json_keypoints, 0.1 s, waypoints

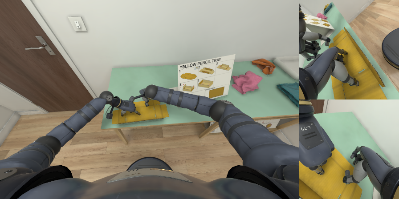R 534 36 63, -5 -3 -100, 92 38 -6, 28, tips 16 17 107, 16 77 108, 6 44 74, -10 40 66, -21 39 60. L 458 128 12, 1 1 -100, -9 100 1, 71, tips 15 11 123, 16 -106 124, 6 -43 75, -10 -40 66, -22 -39 60. Base. Head 0 55. Camera 120 -1 675, 58 0 -82, 0 -100 0
{"right": {"points": [540.6, 39.6, 182.7, 512.0, 27.0, 64.3, 556.7, 45.3, 61.5], "thumb": [15.7, 17.0, 106.5], "index": [16.1, 77.2, 107.7], "middle": [5.9, 43.5, 74.3], "ring": [-10.0, 40.1, 66.3], "little": [-21.3, 39.1, 59.9]}, "left": {"points": [456.5, 127.3, 131.7, 453.7, 173.4, 12.0, 461.9, 83.0, 11.4], "thumb": [14.9, 11.2, 122.7], "index": [15.6, -105.8, 123.7], "middle": [6.4, -43.5, 74.8], "ring": [-9.7, -39.8, 66.3], "little": [-21.6, -39.5, 59.8]}, "base": [0.0, 0.0, 0.000], "head": [0.000, 0.960]}

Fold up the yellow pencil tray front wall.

{"right": {"points": [572.3, 45.1, 135.6, 538.0, 29.0, 19.3, 580.5, 49.4, 13.6], "thumb": [16.1, 16.1, 106.5], "index": [15.8, 76.8, 108.2], "middle": [5.9, 43.5, 73.6], "ring": [-10.0, 39.4, 66.0], "little": [-21.0, 39.0, 60.3]}, "left": {"points": [456.4, 127.4, 119.5, 452.6, 169.3, 0.9, 459.1, 93.6, -1.7], "thumb": [13.6, 7.4, 123.4], "index": [17.4, -91.7, 127.6], "middle": [6.4, -43.5, 74.7], "little": [-21.5, -39.5, 59.7]}, "head": [-0.002, 0.959]}
